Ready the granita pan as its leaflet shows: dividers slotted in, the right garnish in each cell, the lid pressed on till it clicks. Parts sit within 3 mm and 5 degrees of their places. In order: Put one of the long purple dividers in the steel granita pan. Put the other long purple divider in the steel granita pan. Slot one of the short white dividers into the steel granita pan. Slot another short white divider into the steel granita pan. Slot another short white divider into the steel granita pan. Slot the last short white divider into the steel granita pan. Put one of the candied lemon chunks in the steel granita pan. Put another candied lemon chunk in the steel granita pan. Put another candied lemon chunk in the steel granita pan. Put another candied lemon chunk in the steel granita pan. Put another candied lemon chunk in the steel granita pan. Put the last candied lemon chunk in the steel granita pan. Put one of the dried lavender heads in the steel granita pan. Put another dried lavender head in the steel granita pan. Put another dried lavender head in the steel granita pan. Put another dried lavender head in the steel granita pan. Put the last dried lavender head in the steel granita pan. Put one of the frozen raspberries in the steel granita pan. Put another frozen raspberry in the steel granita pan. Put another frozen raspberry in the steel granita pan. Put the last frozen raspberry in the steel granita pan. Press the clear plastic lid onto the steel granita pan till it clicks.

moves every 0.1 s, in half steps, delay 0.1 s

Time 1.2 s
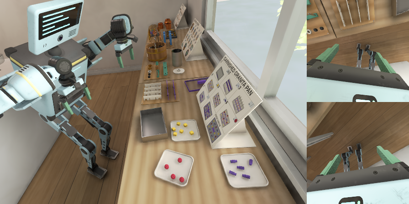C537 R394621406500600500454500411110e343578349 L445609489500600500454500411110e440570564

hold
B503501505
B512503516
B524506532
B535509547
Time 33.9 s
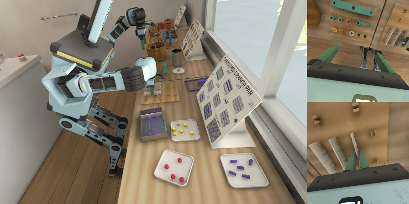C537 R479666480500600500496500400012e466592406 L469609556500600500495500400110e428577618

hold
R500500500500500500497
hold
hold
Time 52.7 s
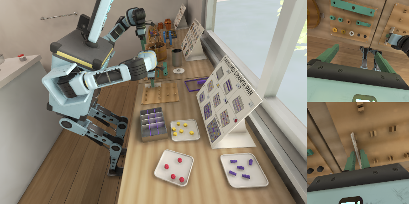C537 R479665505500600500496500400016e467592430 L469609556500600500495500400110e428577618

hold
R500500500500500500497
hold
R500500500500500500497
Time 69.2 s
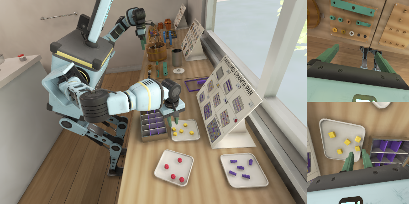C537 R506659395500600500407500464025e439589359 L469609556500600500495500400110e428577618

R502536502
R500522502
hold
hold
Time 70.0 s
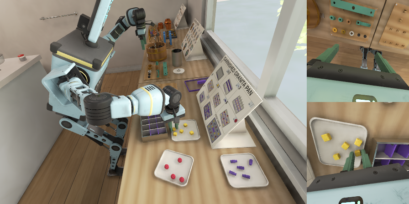C537 R506667395500600500406500465022e440592360 L469609556500600500495500400110e428577618

R500498500500500500497
hold
R500500500500500500497
hold
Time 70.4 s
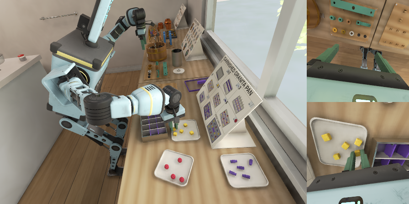C537 R506666395500600500406500465016e440592360 L469609556500600500495500400110e428577618

R500496500
R500468500500500500497
R498440502e490472497
R490432515500504498500e488464496
R479444533501508494500
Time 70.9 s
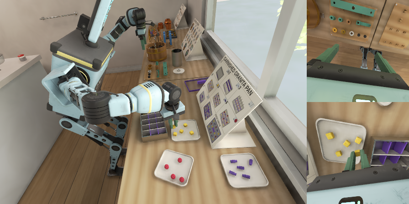C537 R506660395500600501406501465016e439589359 L469609556500600500495500400110e428577618

R468466556501512492500
R457486573501516490500
R454496582502518488500
R452498582502518488500
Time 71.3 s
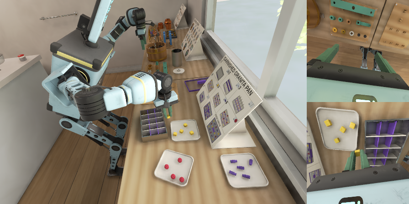C537 R499652407507600501404506473016e436585358 L469609556500600500495500400110e428577618

R452502580504518488500e510488512
R455506574504516488500e516484518
R468514554503512492500e516492516
R482518530503508496500e513508510
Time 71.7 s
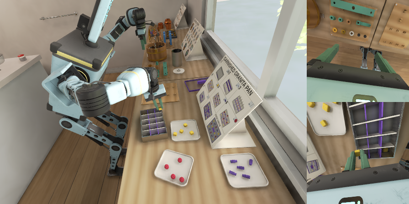C537 R489652424516599500402516486016e439582361 L469609556500600500495500400110e428577618

R492514513e506506503
R497506504502500500500
hold
hold
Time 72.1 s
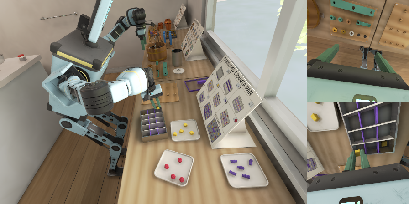C537 R487655429518598501402518490016e441583362 L469609556500600500495500400110e428577618

R502514498
R504528499500500502500
R502526500
R500516500
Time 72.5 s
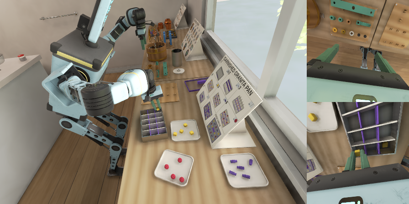C537 R487658428517598501402517490016e441584362 L469609556500600500495500400110e428577618

R496508499500500502500
R494506497499500506500
R498506498498500516500
R500510500499500524500
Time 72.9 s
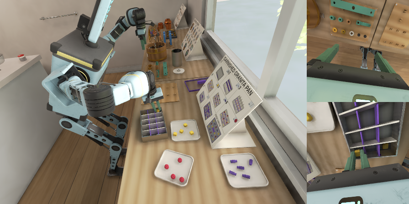C537 R487660428515599501402515490016e442585363 L469609556500600500495500400110e428577618

R502514502499500522500
R502516500498500514500
R500514500
R500510498
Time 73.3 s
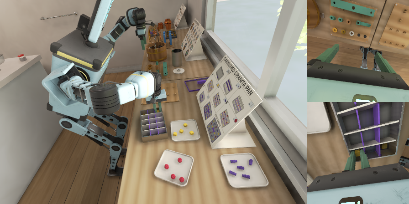C537 R487663428500600500401500490016e446587366 L469609556500600500495500400110e428577618

R500506500
hold
hold
hold
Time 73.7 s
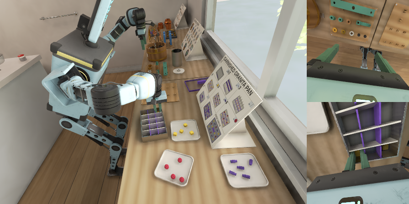C537 R487664428500600500401500490016e446588367 L469609556500600500495500400110e428577618

R500500500500500500503
hold
hold
hold
R502500500500500500497
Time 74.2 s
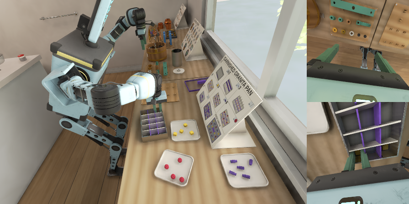C537 R487664428500600500401500490018e446588367 L469609556500600500495500400110e428577618

hold
R500500500500500500497
hold
hold
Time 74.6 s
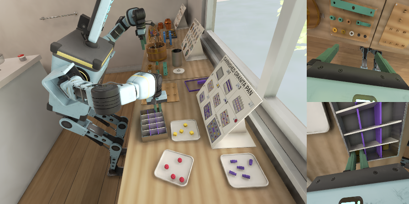C537 R487664428500600500401500490012e446588367 L469609556500600500495500400110e428577618

hold
R500468500
R503438494500502500500e488466496
R514444472500508500500
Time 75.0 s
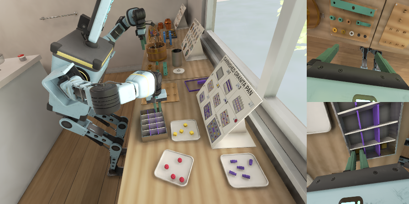C537 R487660428500600500400500490012e446587366 L469609556500600500495500400110e428577618

R526468443500516500513
R539488423500522500500
R545498409500524500500
R546502406500526500500
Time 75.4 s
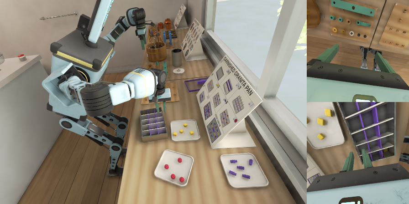C537 R493653415500600500400500503025e440584362 L469609556500600500495500400110e428577618

R548502406500526500500e482504483
R548502408500524500500
R543504413498524500500
R531516436498518500500
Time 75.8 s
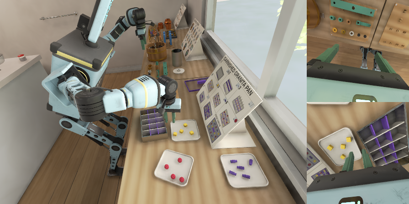C537 R503654394500600501403500522025e436586358 L469609556500600500495500400110e428577618

R520522462500510500500
R508514483
R503504496498502500500
hold
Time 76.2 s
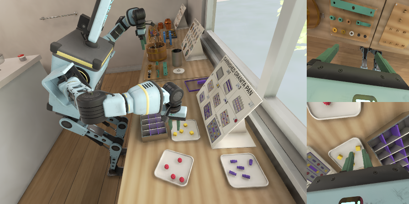C537 R507657386499600500404499529025e437588357 L469609556500600500495500400110e428577618

hold
R498506502500504498500
R498514502500508498500
R500522500500508500500
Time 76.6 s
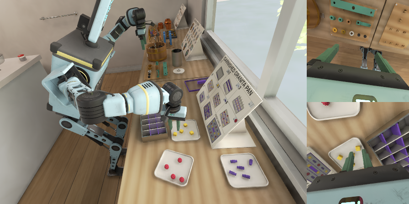C537 R507658387500600500405500531025e437588357 L469609556500600500495500400110e428577618

R500530500502508500500
R500536502
R500536502500502500500
R500522500
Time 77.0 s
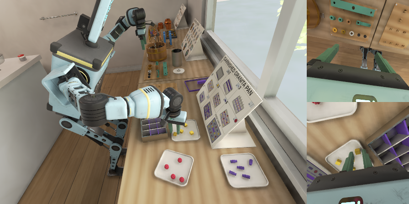C537 R507665387500600501407500536025e437591357 L469609556500600500495500400110e428577618

hold
hold
hold
R500500500500500500497
hold
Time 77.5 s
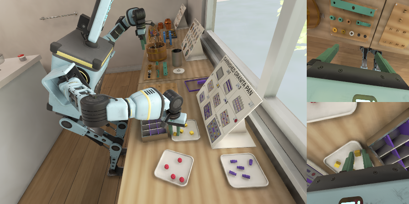C537 R506667387500600500407500536025e437592358 L469609556500600500495500400110e428577618

R500500500500500500497
hold
R500500500500500500497
hold
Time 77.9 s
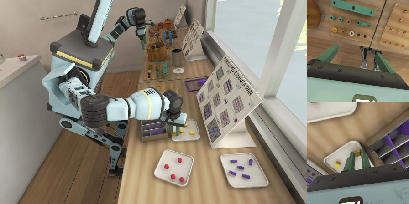C537 R506667387500600500407500536019e437592358 L469609556500600500495500400110e428577618

R500500500500500500497
hold
R500482500500500500497
R500452500e492474499
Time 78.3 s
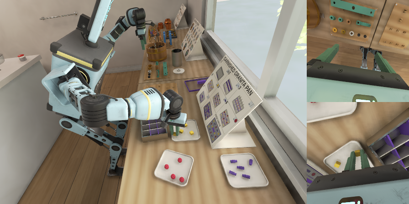C537 R506667387500600500407500536016e437592358 L469609556500600500495500400110e428577618

R493434509500496500500
R479434523499490504500
R458454538499482508500
R441476558499474510500
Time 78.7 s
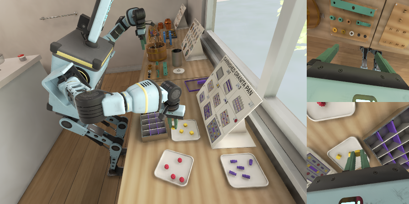C537 R504654389499600500405499533016e436587357 L469609556500600500495500400110e428577618

R429492571500468512500
R427498574500466514500
R427502572502468514500e510488512
R429502573502468512500
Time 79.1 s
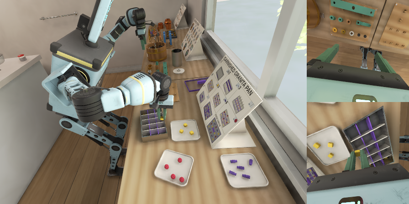C537 R490651404491600499401491511016e435585357 L469609556500600500495500400110e428577618

R441508558503474510500
R462518539503484508500
R481518520501492504500
R493510507
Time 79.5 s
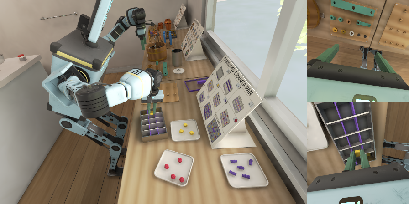C537 R478653416484599498402484492016e438584360 L469609556500600500495500400110e428577618

hold
hold
R500516500502500502500
R502530498
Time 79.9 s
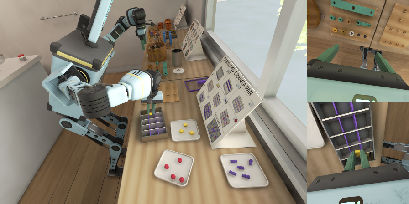C537 R477654417483599498402483490016e439584360 L469609556500600500495500400110e428577618

R502526498
R502516500
R504508501501500496500
R504506501501500494500
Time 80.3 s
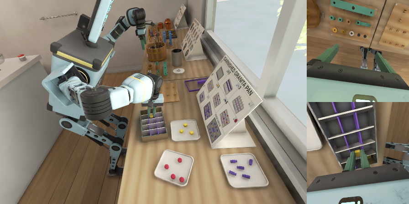C537 R478660417482598498402482490016e440587360 L469609556500600500495500400110e428577618

R502506500502500484500
R500510500504500474500
R498514500503500478500
R498516500502500488500
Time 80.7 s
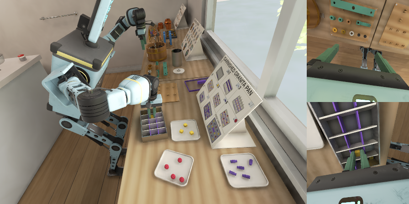C537 R478661417494600500401494490016e436588357 L469609556500600500495500400110e428577618

R500514500501500494500
R500510500
hold
R500502500
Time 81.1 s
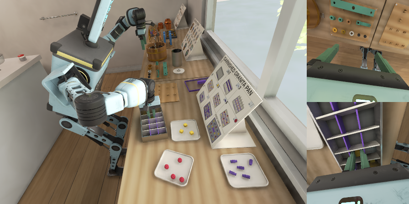C537 R478664417500600500401500490016e435589356 L469609556500600500495500400110e428577618

hold
hold
R500500500500500500503
hold
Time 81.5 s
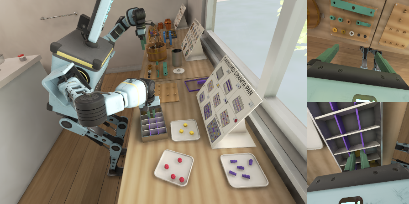C537 R478665417500600500401500490016e435589356 L469609556500600500495500400110e428577618

hold
hold
R500500500500500500497
hold
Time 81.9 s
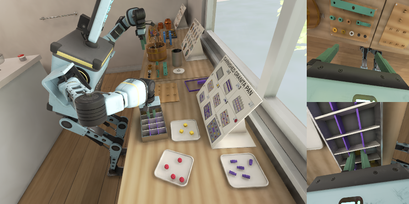C537 R478665417500600500401500490018e435589356 L469609556500600500495500400110e428577618

R500500500500500500497
R500500500500500500497
hold
hold
R500466500e496478501
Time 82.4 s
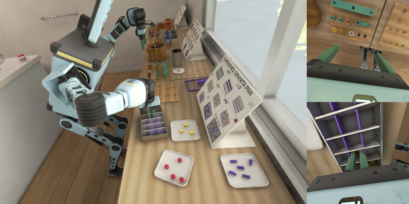C537 R478664417500600500401500490012e435589356 L469609556500600500495500400110e428577618

R506438499
R532446488500494500500
R560470476500488500513
R583488469500484502500
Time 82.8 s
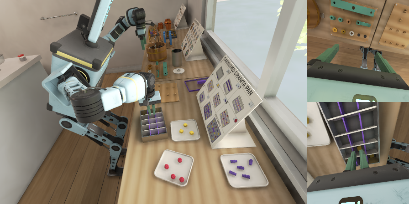C537 R481655416500600500401500488012e434585356 L469609556500600500495500400110e428577618

R596498467500482500500
R600502464500482500500e538500534
R600504464500480500500
R600504464500480498500
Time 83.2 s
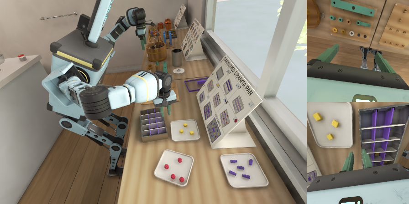C537 R500654409499600501403499476025e441585361 L469609556500600500495500400110e428577618

R594508467500482498500
R570514476498488498500
R543520484498492500500
R519516493
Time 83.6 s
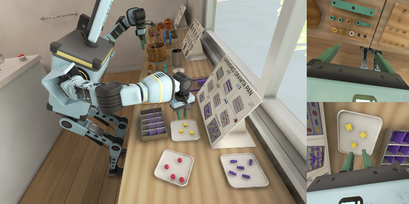C537 R519655402499600501407500463025e450589371 L469609556500600500495500400110e428577618

R506506499
hold
hold
R500518500500500498500
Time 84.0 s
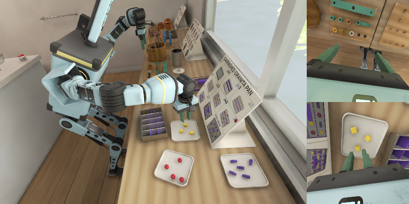C537 R522657401499600501408499462025e451590372 L469609556500600500495500400110e428577618

R500538500499498496500
R498544498
R500536500
R500522500
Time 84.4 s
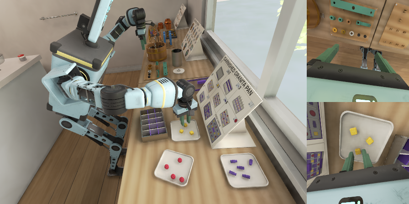C537 R522665400501600500408501461025e451593372 L469609556500600500495500400110e428577618

hold
hold
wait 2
R500500500500500500497
hold
